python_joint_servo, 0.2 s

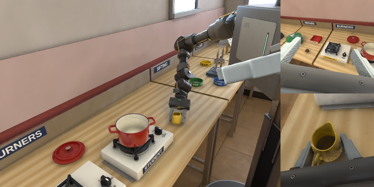R joints 55 52 -115 117 7 -13 -132, 380 -127 874, 29 76 -57, 93 -36 0, 55. L joints 64 117 -42 143 -30 -6 -80, 413 446 1357, 93 -20 -31, -30 -89 -34, 110. Torso joints 841. Camera 536 711 1464, 3 -89 -45, -100 -1 -6
right.servo_j([0.955, 0.902, -2.007, 2.042, 0.120, -0.219, -2.307])
right.gripper.move(0.055)
left.servo_j([1.122, 2.047, -0.729, 2.491, -0.521, -0.109, -1.401])
left.gripper.move(0.110)
torso.move(0.841)

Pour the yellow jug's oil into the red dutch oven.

right.servo_j([0.968, 0.907, -2.011, 2.057, 0.115, -0.227, -2.300])
right.gripper.move(0.046)
left.servo_j([1.121, 2.047, -0.728, 2.491, -0.522, -0.108, -1.400])
